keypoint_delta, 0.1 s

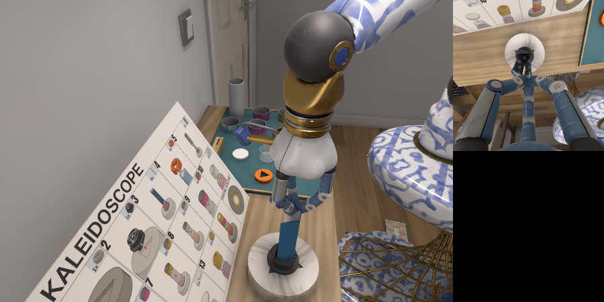R 92 360 320, -1 100 -1, 79 1 61, 0, tips 0 -10 146, 6 4 146, -6 4 146. Base. Camera 1364, -3 61 79, 100 5 0

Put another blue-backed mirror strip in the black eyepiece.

R500508500500501500500501500t500513494i486491490m515491490 B500500500
